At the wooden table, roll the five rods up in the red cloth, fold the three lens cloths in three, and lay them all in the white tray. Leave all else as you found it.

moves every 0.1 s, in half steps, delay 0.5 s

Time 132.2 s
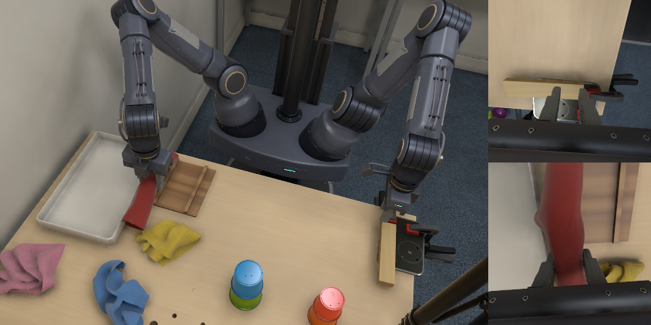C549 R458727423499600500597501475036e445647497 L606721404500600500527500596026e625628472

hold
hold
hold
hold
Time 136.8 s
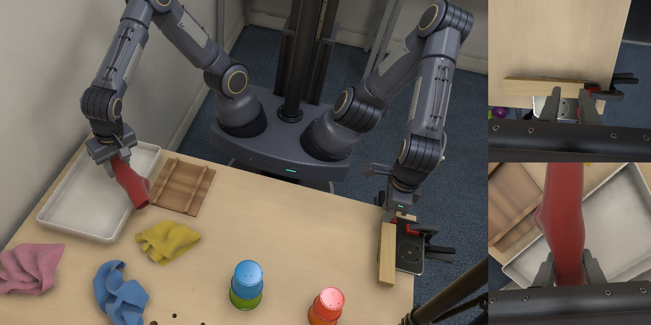C549 R435722430500600500421500439036e453639502 L606721403500600500527500596026e625628471

R492496502500536500500
R493498504500536500500
R496498505500536500500
R496498505498532501500
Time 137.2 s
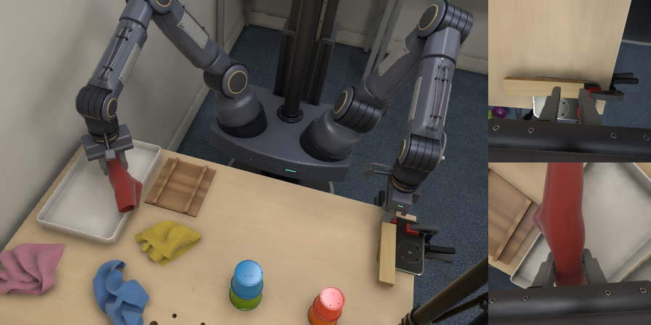C549 R432722431500600500408500461036e454639502 L606721403500600500527500596026e625628471

R497498502498528501500
R498498501500522500500
R498496501500514500500
hold
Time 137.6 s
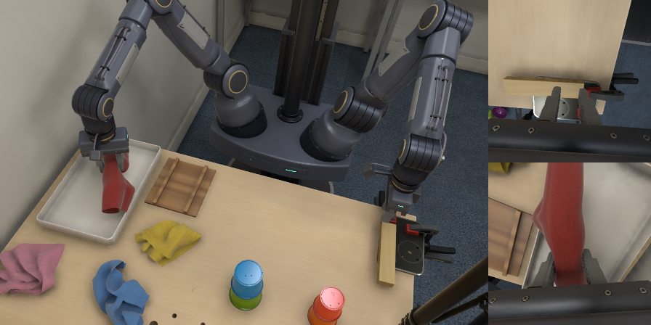C549 R431722432500600500401500487036e454639502 L606721403500600500527500596026e625628471

R501496502500502500500
R501498502
R501498502
hold
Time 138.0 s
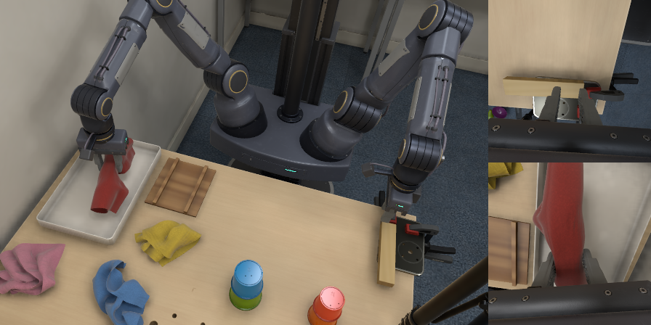C549 R430722432500600500400500503036e455638502 L606721403500600500527500596026e625628471

hold
hold
R504496502
hold
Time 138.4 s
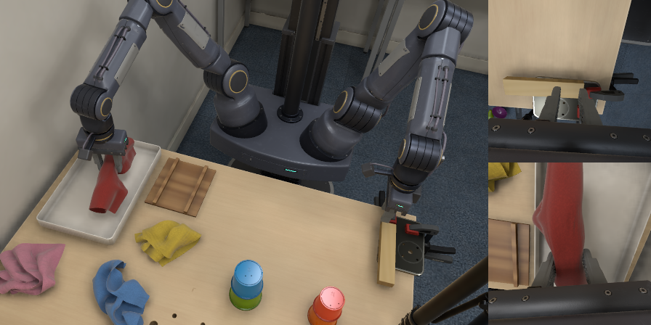C549 R430722432500600500400500504036e455638501 L606721403500600500527500596026e625628471

hold
hold
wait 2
R497498502500504500500
R495498503500510500500
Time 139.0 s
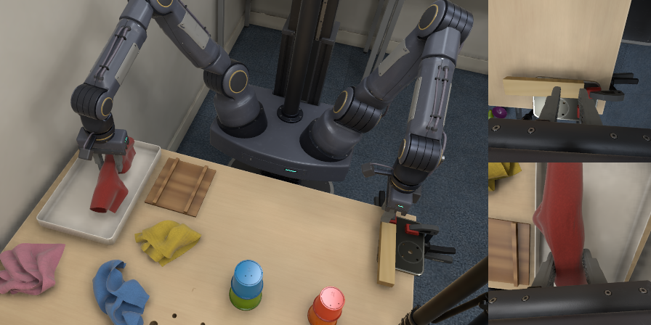C549 R430722432500600500400500504036e455638502 L606721403500600500527500596026e625628471

R490500506500514500500
R485502506500514500500
R480504509500514500500
R476506510498514501500
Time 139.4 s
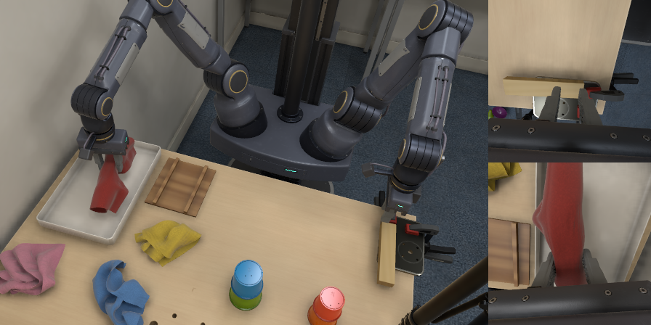C549 R430722432500600500400500505036e455638502 L606721403500600500527500596026e625628471

R474506511498516501500
R474506511500514500500
R474506511500512500500
R474506511500508500500
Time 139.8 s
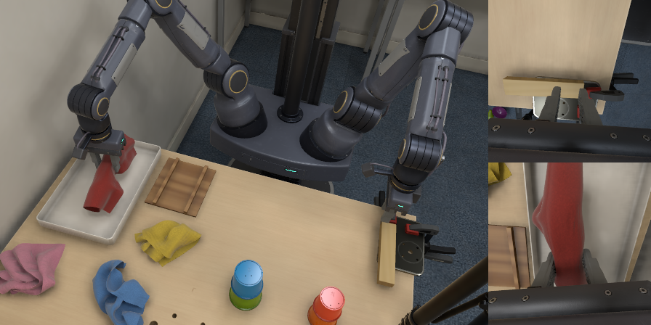C549 R427723433500600500401500515036e454639501 L606721403500600500527500596026e625628471

R474506511
R476506510
R480512509
R485516506
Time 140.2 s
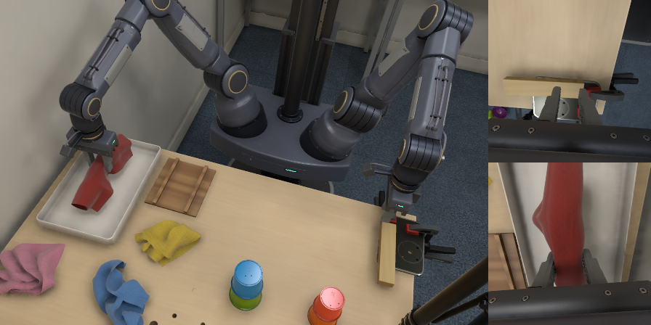C549 R420726435500600500403500525036e453640501 L606721403500600500527500596026e625628471

R498518501
R512518497
R520518495
R522516494e495504499
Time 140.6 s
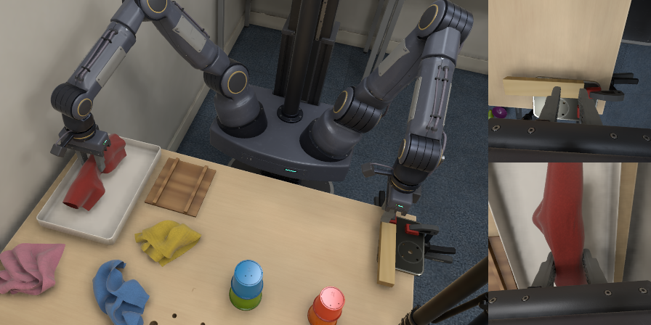C549 R416728437500600500403500526036e451641501 L606721403500600500527500596026e625628471

R524514493
R526512494
R525512492
R524514493
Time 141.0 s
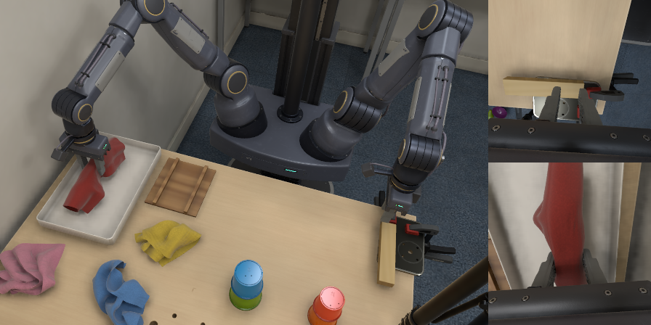C549 R417732436500600500403500526036e451642500 L606721403500600500527500596026e625628471

R522514494
R522514494
R522512494
R520510495
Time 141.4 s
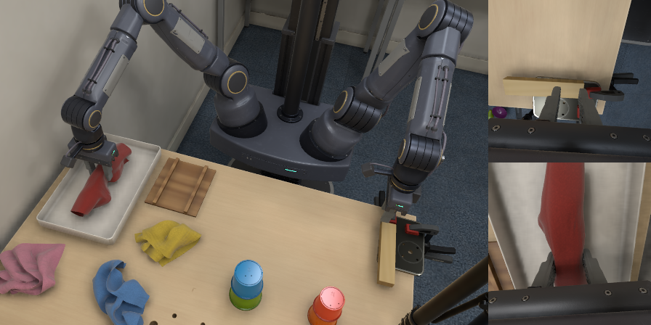C549 R422735434500600500403500526036e450642499 L606721403500600500527500596026e625628471

R517508497
R512506497
R510504497
R510502497
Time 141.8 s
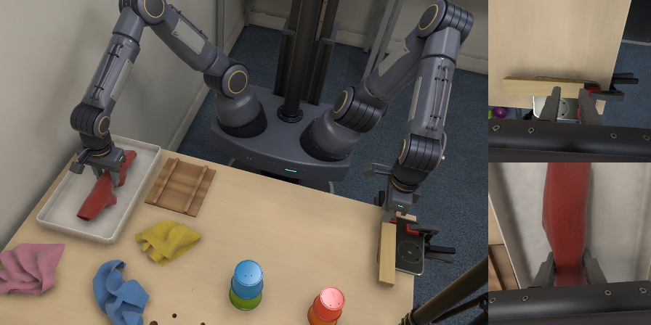C549 R427739433500600500403500526036e450643497 L606721403500600500527500596026e625628471

R508502498
hold
R503498501
hold
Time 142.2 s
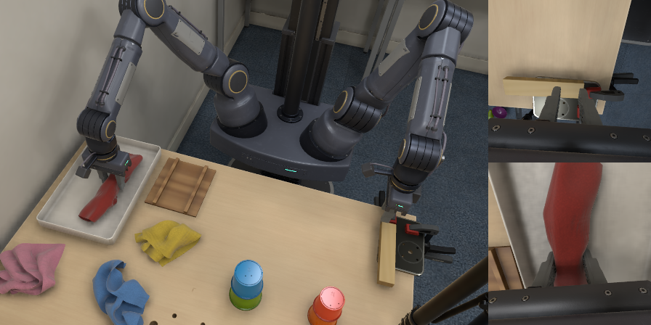C549 R429741432500600500403500526036e450643496 L606721403500600500527500596026e625628471

hold
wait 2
R501498502
R503498501
R505500501
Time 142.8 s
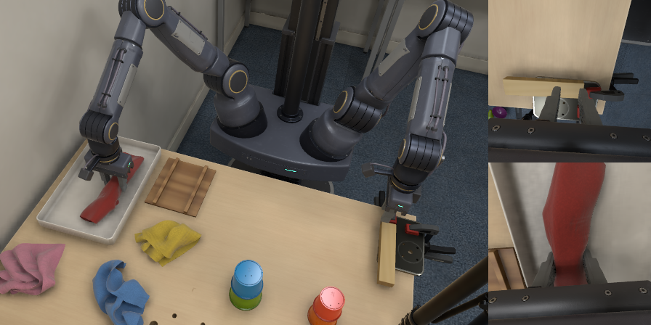C549 R430742431500600500403500526036e450643496 L606721403500600500527500596026e625628471

R509502499
R511504498
R510504497
R511504498
R511504498
R509504499
R506506499
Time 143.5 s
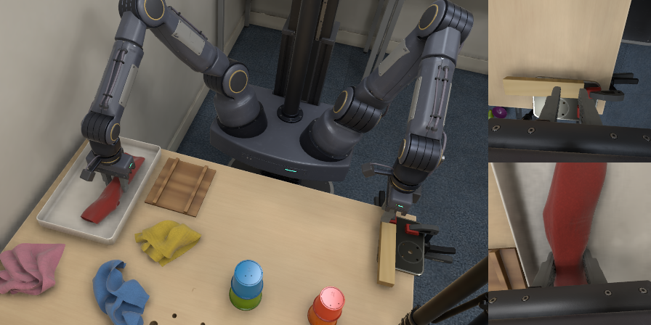C549 R432743431500600500403500526036e450643495 L606721403500600500527500596026e625628471

R506508499
R503496501
hold
hold
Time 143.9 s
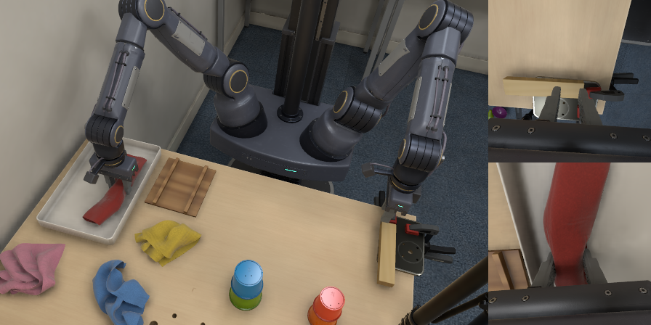C549 R433744430500600500403500526036e450643495 L606721403500600500527500596026e625628471

hold
hold
hold
hold
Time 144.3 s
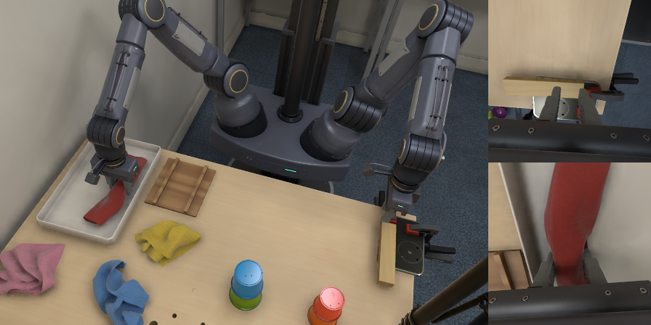C549 R434744430500600500403500526036e451643495 L606721403500600500527500596026e625628471

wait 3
R501498502500502500526
hold
R500498500500500500500
R498498501
hold
hold
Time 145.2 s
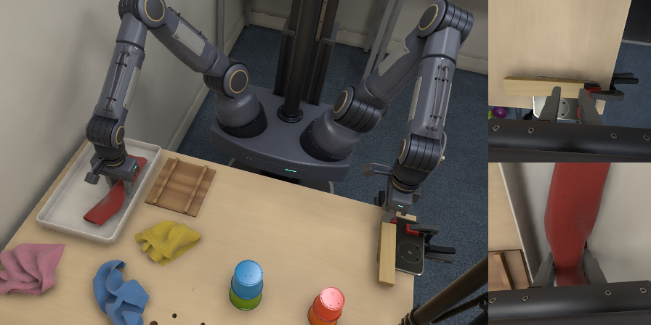C549 R434744430500600500404500526036e451643495 L606721403500600500527500596026e625628471

R499498503
hold
hold
hold
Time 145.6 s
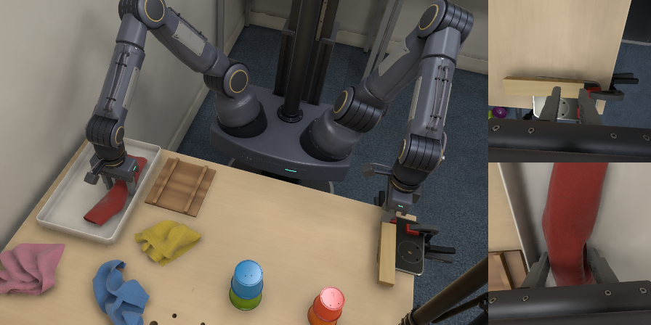C549 R433744430500600500404500526062e450643494 L606721403500600500527500596026e625628471

R501492502
R501484502
R500470500
R498462501
R499460503
R501462502
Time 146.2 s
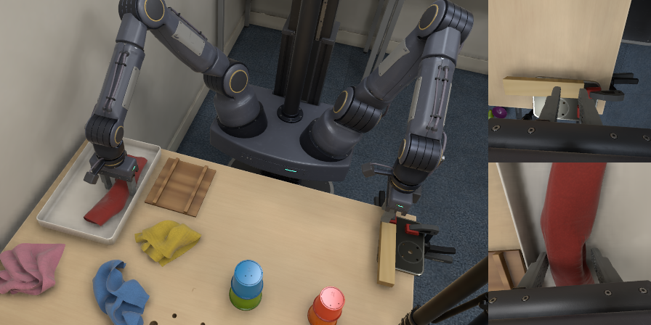C549 R433744430500600500404500526062e451643495 L606721403500600500527500596026e625628471

R501476502
hold
hold
hold
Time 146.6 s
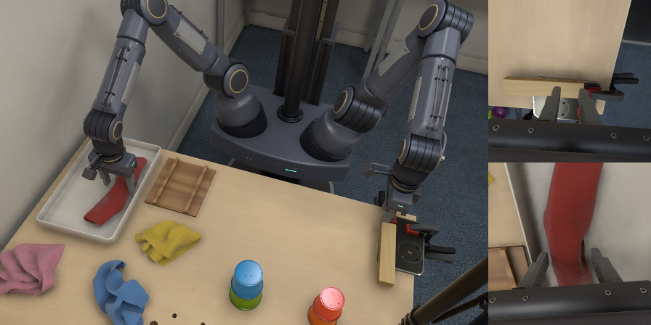C549 R433738430500600500404500526062e453641497 L606721403500600500527500596026e625628471

hold
hold
R498500501
hold
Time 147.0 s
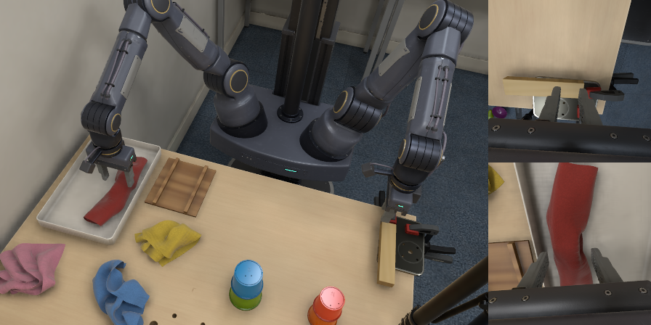C549 R433734431500600500404500526062e453640498 L606721403500600500527500596026e625628471

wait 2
R507470496500500500540
R514442487500500500540
R524432474498502501540
R538440462500502500539
R550456450
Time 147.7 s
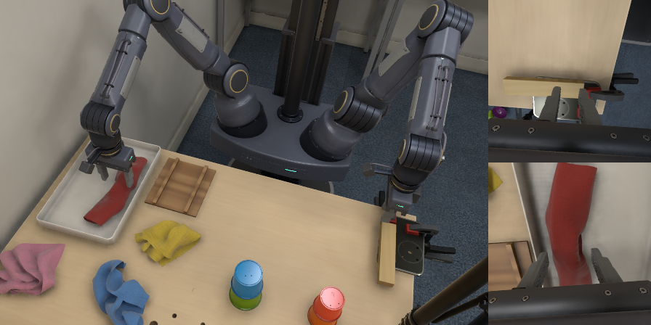C549 R433734431500600500404500526062e453640498 L606721403500600500527500596026e625628471

R557472443
R561480439500502500500
R561482439
R558484441
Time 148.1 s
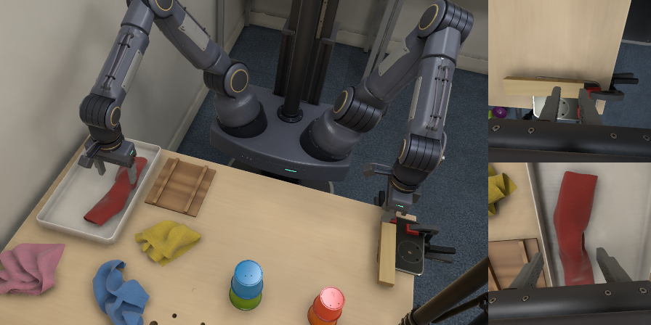C549 R436723427500600499404500527092e456638497 L606721403500600500527500596026e625628471

R560484440498502501500
R561484439
R559484442
R550486450e513520451
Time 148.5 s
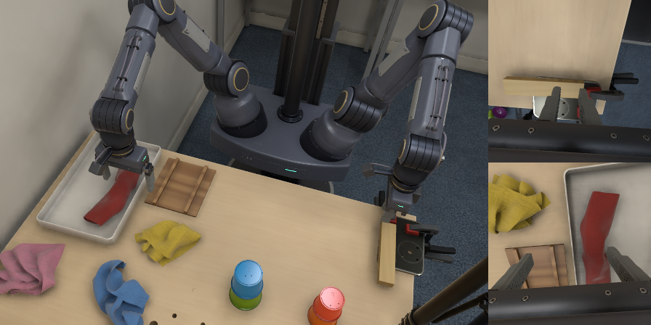C549 R448718414500600500404500528109e458640488 L606721403500600500527500596026e625628471

R541488460500502500500
R529492471
R519494482
R509498492
